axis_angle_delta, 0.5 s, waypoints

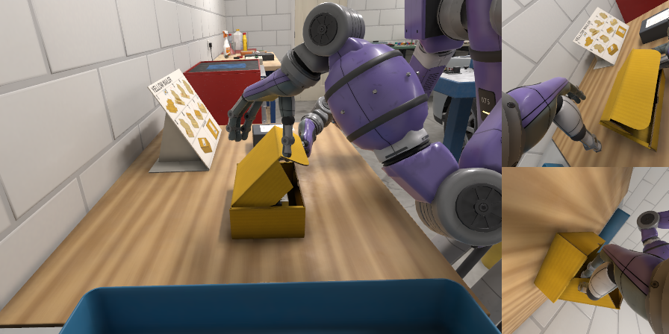R 473 -125 899, 95 28 -16, -31 91 -27, 0, tips 17 38 123, 21 50 126, 5 47 122, -12 45 119. L 495 100 1015, 17 4 -99, -77 63 -10, 90, tips 15 6 124, 21 -99 126, 4 -99 125, -13 -100 122. Base. Camera 490 672 1210, 5 -92 -39, -100 -3 -4

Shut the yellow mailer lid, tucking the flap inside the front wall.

right position: 0.0 -0.1 -0.4; rotation: -0.59 0.63 0.50 0.7; thumb: -0.3 3.4 -1.8; index: -0.5 -3.2 -2.0; middle: 0.0 -0.9 -0.6; ring: 0.0 0.0 0.0
left position: -1.8 -8.5 -0.4; rotation: -0.32 0.41 0.85 32.7; gripper: 9.0; thumb: 0.0 0.1 0.0; middle: 0.0 0.0 0.0; ring: 0.0 0.0 0.0
base: 0.0 0.0 0.0
